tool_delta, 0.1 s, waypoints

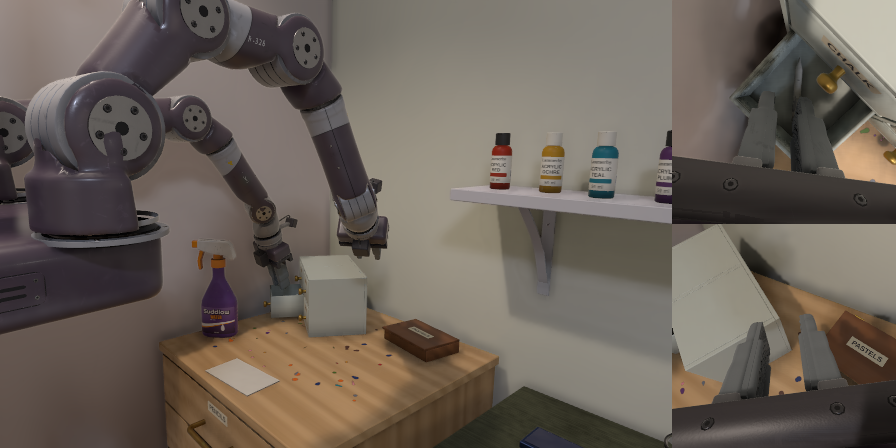R 72 221 982, 17 59 79, 98 1 -22, 28. L -140 350 1187, 17 92 36, 69 15 -71, 18. Camera 436, 0 16 99, 100 -1 0

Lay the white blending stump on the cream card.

R500500501501500499500 L500507531501507495500
